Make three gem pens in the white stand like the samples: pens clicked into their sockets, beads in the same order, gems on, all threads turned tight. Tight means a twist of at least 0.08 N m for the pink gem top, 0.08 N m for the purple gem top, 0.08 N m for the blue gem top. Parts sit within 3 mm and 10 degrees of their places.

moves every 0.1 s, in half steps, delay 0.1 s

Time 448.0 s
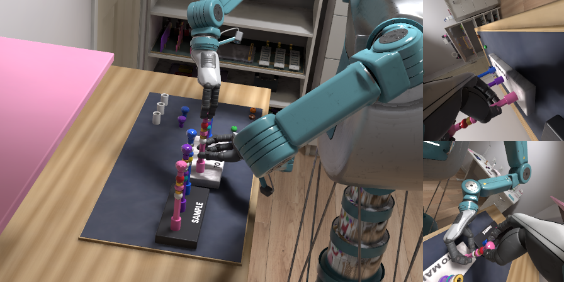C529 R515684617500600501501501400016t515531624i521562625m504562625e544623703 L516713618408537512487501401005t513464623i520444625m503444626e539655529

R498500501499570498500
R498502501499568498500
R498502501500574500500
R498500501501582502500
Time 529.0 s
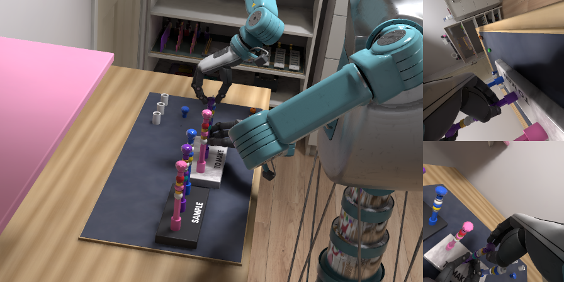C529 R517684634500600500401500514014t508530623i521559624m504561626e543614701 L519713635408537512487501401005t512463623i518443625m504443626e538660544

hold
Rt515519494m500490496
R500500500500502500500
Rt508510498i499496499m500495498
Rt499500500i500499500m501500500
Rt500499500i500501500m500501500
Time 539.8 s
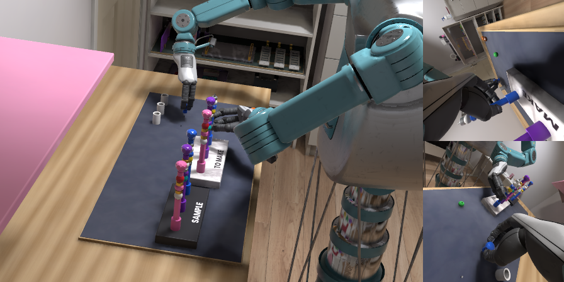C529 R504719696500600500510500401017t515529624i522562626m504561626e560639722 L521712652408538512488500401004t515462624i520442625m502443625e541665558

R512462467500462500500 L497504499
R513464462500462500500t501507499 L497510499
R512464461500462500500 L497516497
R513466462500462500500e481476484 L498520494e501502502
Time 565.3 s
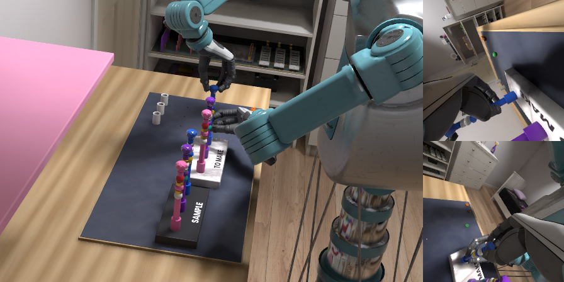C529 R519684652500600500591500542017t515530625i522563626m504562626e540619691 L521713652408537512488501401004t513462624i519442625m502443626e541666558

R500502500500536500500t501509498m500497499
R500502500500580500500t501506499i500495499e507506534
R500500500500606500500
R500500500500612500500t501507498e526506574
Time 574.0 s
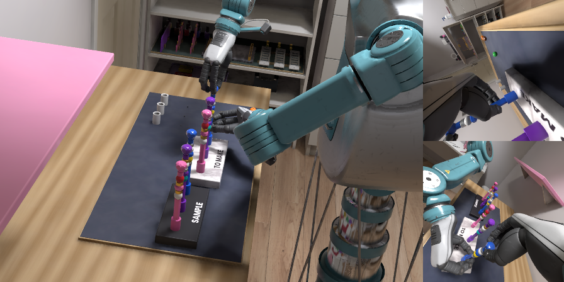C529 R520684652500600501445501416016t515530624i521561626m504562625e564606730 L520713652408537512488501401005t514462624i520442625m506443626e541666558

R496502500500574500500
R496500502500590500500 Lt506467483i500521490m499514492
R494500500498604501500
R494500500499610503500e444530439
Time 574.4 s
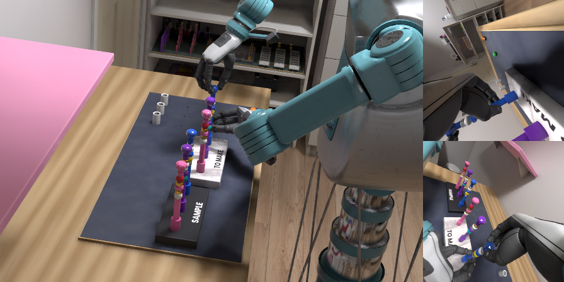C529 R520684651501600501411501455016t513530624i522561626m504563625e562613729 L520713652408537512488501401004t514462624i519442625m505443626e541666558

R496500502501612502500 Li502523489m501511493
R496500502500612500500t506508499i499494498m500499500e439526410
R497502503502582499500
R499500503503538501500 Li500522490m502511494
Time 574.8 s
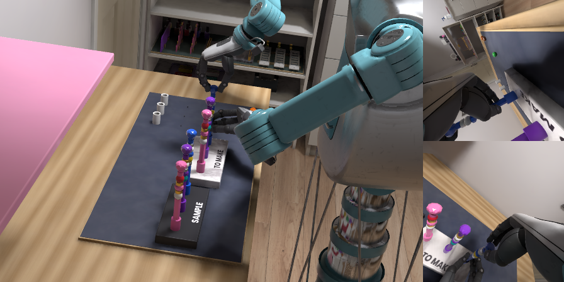C529 R519684651500600499406501533016t512530624i522559625m504563625e550619715 L520713652408537512488500401004t513462624i520442625m503443625e541666558

R500500504
Rm500496499
hold
Rt500504499i500498499m500497499
R500500506501498497500t500501500i500499500m500499500
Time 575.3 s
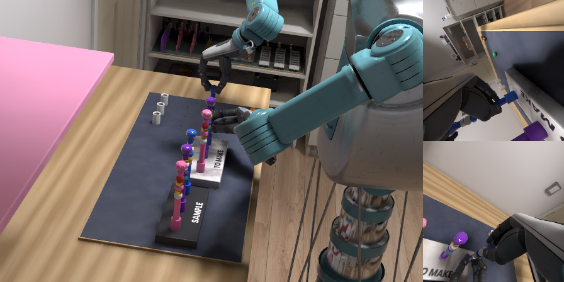C529 R519684651499600500412500548014t516531624i521558625m504563625e548621710 L520713652408537512488501401004t514462624i521442625m503443625e541666558

R502502506501484497500t500499500i500501500m500501500
R502502504500448500500t500499500i500502500m500502500
R502502504500414500500t499498500i500503500m500503500e546474574
R502500506500398500500t499497500i500503500m500503500
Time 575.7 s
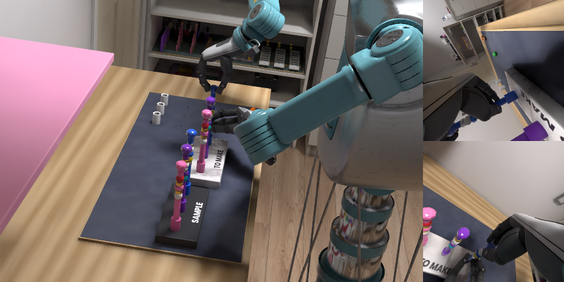C529 R519684651500600500403500526017t518529625i522560625m504564625e550620714 L520713652408537512488501401004t514462624i521442625m503443625e541666558

R502500504500394500500t498494500i500510500m500506500
R503500501500392500500t498493500i499509500m500504500e557472559
R503500501500398500500t499497500
R501498502498414501500e521452515
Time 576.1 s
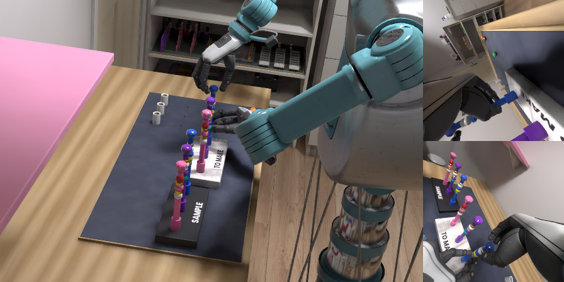C529 R519684652500600501412501453031t516523625i521569625m504570625e561614728 L520713652408537512488501401004t514462624i521442625m503443625e541665558

R500500500497430499500
R498498501497438499500
R496498502498442501500e493476488
R497498503501446502500e499518503
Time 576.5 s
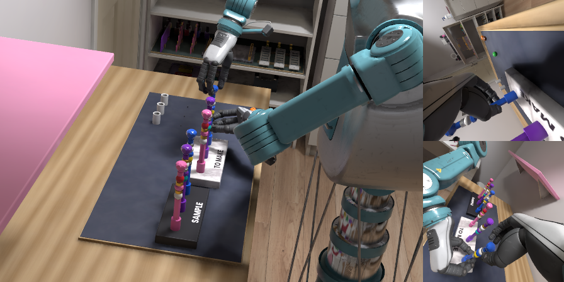C529 R520684652500600500446500416031t516524625i521570625m504570625e563605729 L520713652408537512488501401004t514462624i521442625m503443625e541666558

R500500500500448500500e499554509
R501502502499450498500e499564507
R501500502500464500500
hold
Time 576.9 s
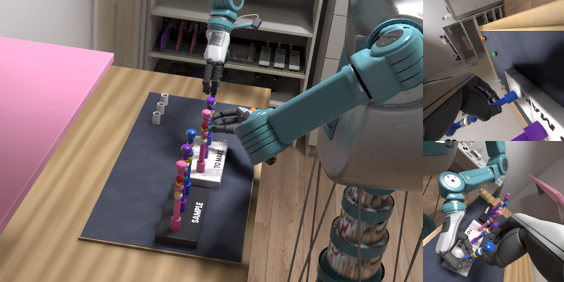C529 R519684652500600500479500402031t516524625i521570625m504570625e563612730 L520713652408537512488501401004t514462624i521442625m503443625e541666558

hold
hold
R498502501500502500500t499504500i500498500m500497500
R500502500500504500500t499507500i500495500m500495500
R500500500500506500500m500495500
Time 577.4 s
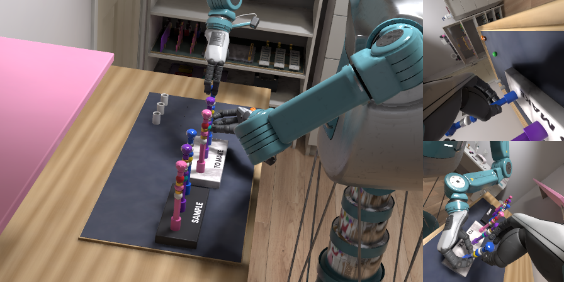C529 R520684652500600501481500402029t515525625i521569625m504569626e563614730 L520713652408537512488501401004t514462624i521442625m503443625e541666558

Rt500506500i500495500m500494500
R498500501500504500500t500500499i500495500m500494500
R498500501500506500500i500495500m500494500
Ri500495500m500499500
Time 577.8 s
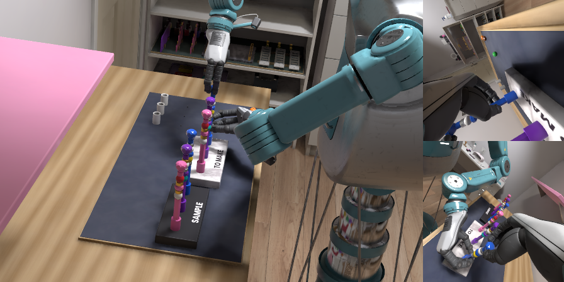C529 R520684652500600501478501403019t515529625i521563625m504562626e563613730 L520713652408537512488501401004t514462624i521442625m503443625e541666558

R498502501500508500500t501507499i500498499m500499499
R498502501500530500500t502516497i500494498m500497498
R498502501500552500500t502518496i500493497m500495498
R500502500500562500500t502515496i499492497e510498509
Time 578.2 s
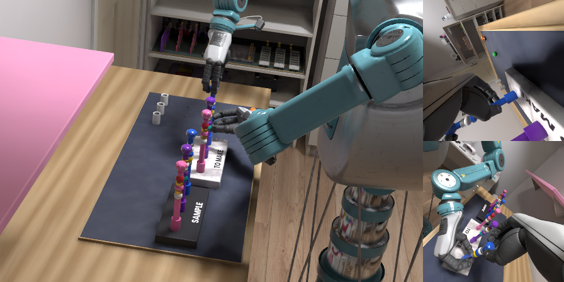C529 R520684652500600501463501407016t514531624i521562625m504561625e563612730 L520713652408537512488501401004t514462624i521442625m503443625e541666558

R499500498497564499500t503515496i499491497m500495498
R497500499497568499500t506517495i499490497m501493497
R497500499500568500500t508519494i499490497m501492497
R496500500501568502500t510521493i499489496m501491496
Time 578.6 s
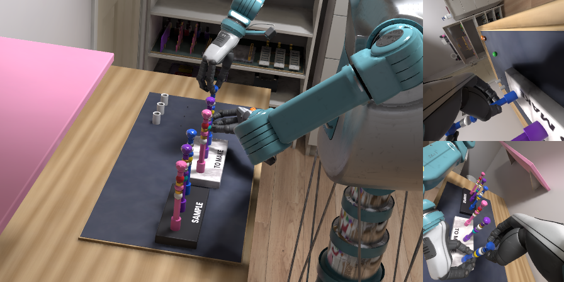C529 R520684652501600500425501433015t510531624i521561625m504562626e565613732 L520713652408537512488501401004t514462624i521442625m503443625e541666558

R496500500499566503500t511521493
R494500502498566501500t513521493
R494500502500564500500t514521493m500489496
R494500502500542500500
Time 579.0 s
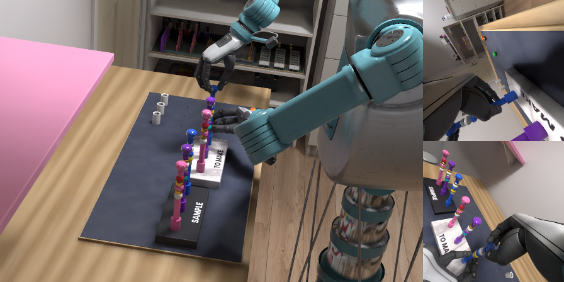C529 R520684651500600500403500474014t510532624i522558624m505563626e561619729 L520713652408537512488501401004t514462624i521442625m503443625e541666558

hold
Rt513521493i498494498m500488495
hold
Rt515521493
Rt508511498i499497499m500494498
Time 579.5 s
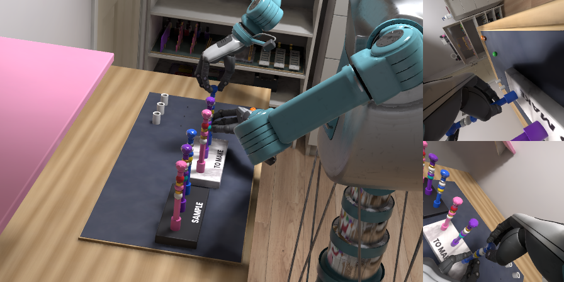C529 R520684651500600500401500486013t510532624i521558624m504563626e559621726 L520713652408537512488501401004t514462624i521442625m503443625e541666558

Rt500501500i501500500m501500500
Rt500499500i500501500m500501500
R496500506502504499500t500499500i500502500m500502500 Lt505468483i499521490
Rt501499500i500503500m500502500 L502506499
R497500503t501498500i500503500m500503500 L503498501
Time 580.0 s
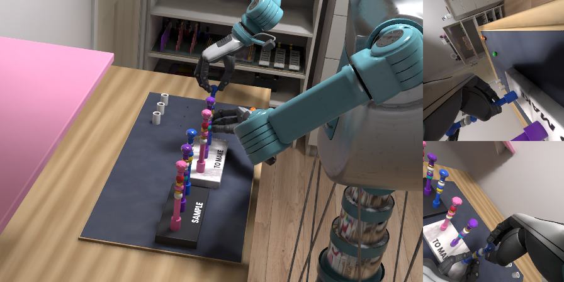C529 R519684651500600500401500487018t509529624i522559624m504564626e558621726 L520712652408537512488501401004t514462624i522442625m503443625e541666558

Rt503492499i500510500m500508499 L503496501i495518492
R501498502500498500500t505492499i499512500m500507499
Rt505494500i499509501 L503502501
Rt503498501i499503501m500501500 L503504501t503468484i498522490
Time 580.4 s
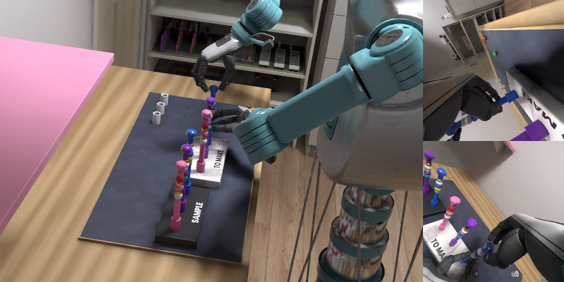C529 R519684652500600500401500487031t512523624i522568624m504571625e558621726 L520712652408538511488500401004t516461623i522441625m504443625e541665558

R500502500t501501501 L503508501
L502514499i500524489
L499516498i504526488
L498520496
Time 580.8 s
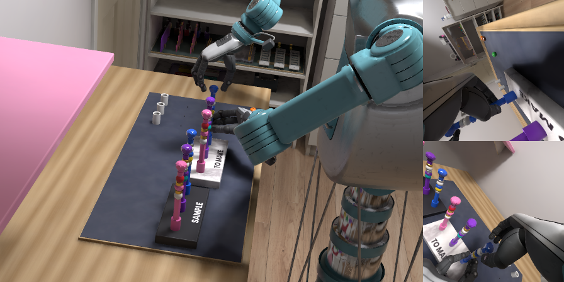C529 R519684652500600500401500487035t515521625i521571625m504572625e559621726 L520713652408537512488500401004t513461623i517441625m503443625e541666558

L500522496i500523490
L500522496
L501518497
L500508500
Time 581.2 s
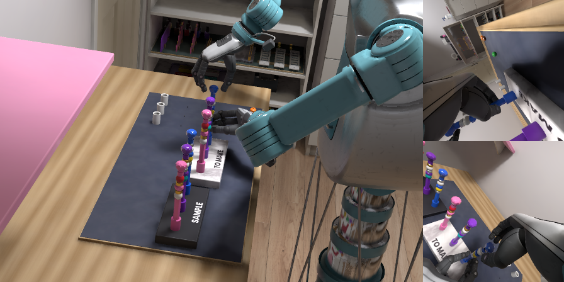C529 R519684651500600500401500487035t515522625i521571625m504572625e559621726 L520713652408536512488501401004t512461623i517441625m503443625e542666558

L500504500
L500504500
hold
hold
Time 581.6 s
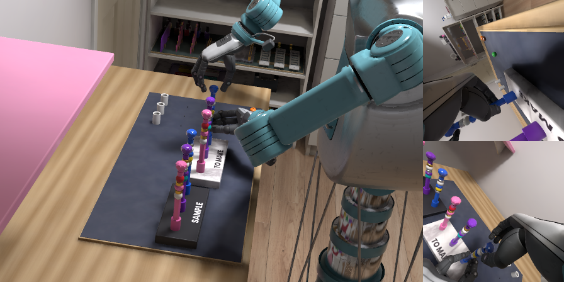C529 R519684651500600500401500487035t515522625i521571625m504572625e559621726 L520713652408537512488500401004t512461623i516441625m503443626e542666558

L501500502
L502496504
L502496504
hold
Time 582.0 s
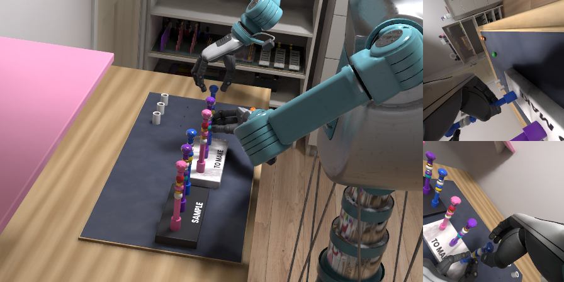C529 R519684652500600500401500487035t515522625i521571625m504572625e559621726 L520713652408538511488500401004t513461623i516441625m503443626e541666558

hold
R500480500500498500500 Lt503483493i503512495m501506497
R498464505500494500500 Lt499500500i500501500m500501500
R484480530500484500500e530476531 L501500502t500501500i499499500m500499500
R472508557500474500500 Lt500501500i499498500m500498500
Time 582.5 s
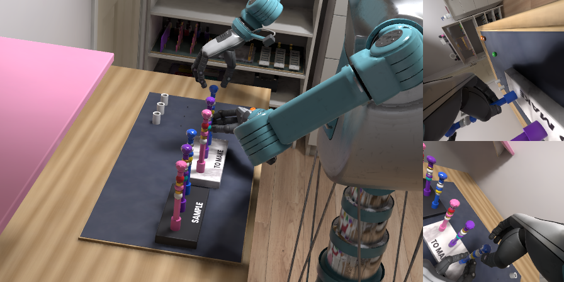C529 R519680652500600500401500485035t515522625i521571625m504572625e559619727 L520713652408538511488500401006t513462624i518441625m504442626e541666558

R463526574500468500500 L501500502t500501499i499498499m500498499
R460534577499466498500 Lt500502500i499497500m500497500
R458536576500466500500 Lt501509500i501492500m500491499
R461534572500468500500 L504498498t502516500i501487500m500490499
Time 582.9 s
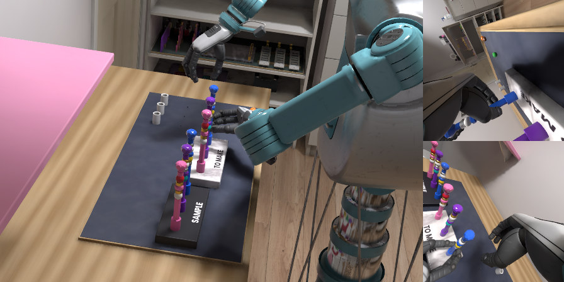C529 R512684666501600500407501464035t515522625i521571625m504572625e570617736 L521713652408538512488500401011t513466624i516438625m503440626e542666558

R469528560500474500500 L523496497t502515500i503488500m501490499e499502503
R477518544498482501500e507494506 L540492492t501509500i503493500m501492500e503506501
R488510522501490502500 L549486478i503498501e505508487
L548484459e507506469
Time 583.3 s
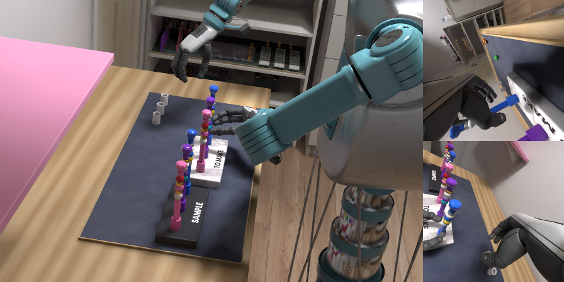C529 R505690678501600500415500447035t515522625i521571625m504572625e574617739 L525712652408538512487500401039t515481624i519425625m504428625e542666558

L540482440e502500452
L530482427e500494437
L523480419e500490431
L522480417e503488428
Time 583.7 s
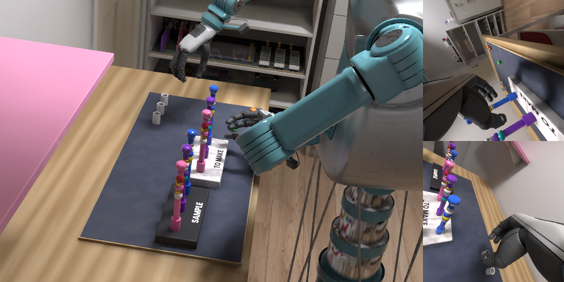C529 R505690679500600500416500446035t515522625i521571625m504572625e574617739 L534708640408538512487500401041t515481624i520425626m504426625e542666549

L523480419e507486428
L523480419e512484428
L523480419e513480427
L524480421
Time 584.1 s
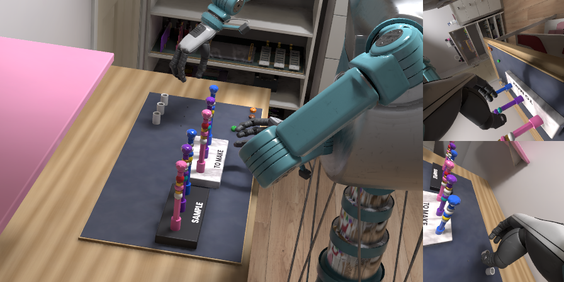C529 R505690679500600500416500446035t515522625i521571625m504572625e574617739 L538704622408538512487500401041t515481624i520426626m504426625e543663533

L519484431e529484430
L515488448e535492438
L509494470e525498461
hold
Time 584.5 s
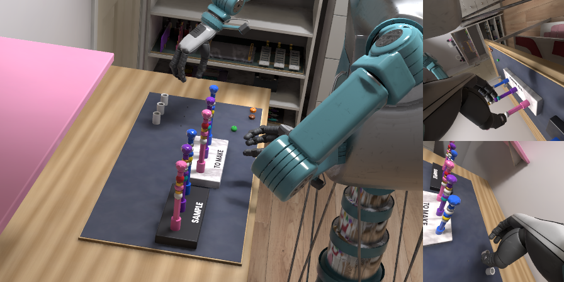C529 R505690679500600500416500446035t515522625i521571625m504572625e574617739 L542700608408538512487500401041t515481624i520426626m504426625e548660518

hold
hold
L500500500
hold
hold
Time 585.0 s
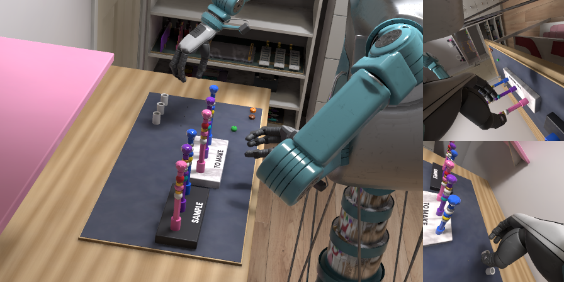C529 R505690679500600500416500446035t515522625i521571625m504572625e574617739 L543700607408538511488500401041t515481624i520426626m504426625e550660516

hold
R502500499
hold
hold
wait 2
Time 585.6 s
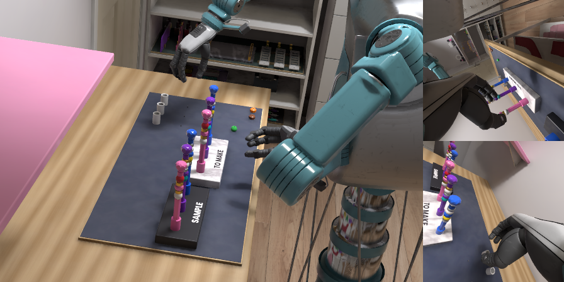C529 R505690679500600500416500446035t515522625i521571625m504572625e574617739 L543700607408538512488500401041t515481624i520426626m504426625e550660516

hold
hold
hold
hold
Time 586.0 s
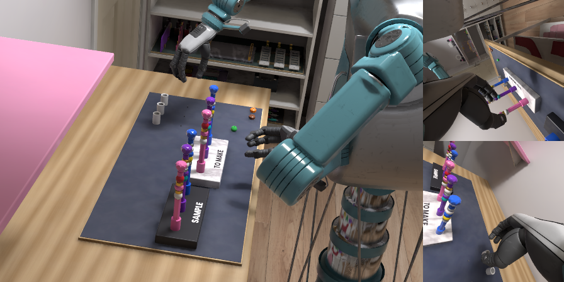C529 R505690679500600500416500446035t515522625i521571625m504572625e574617739 L543700607408538512488500401041t515481624i520426626m504426625e550660516

done
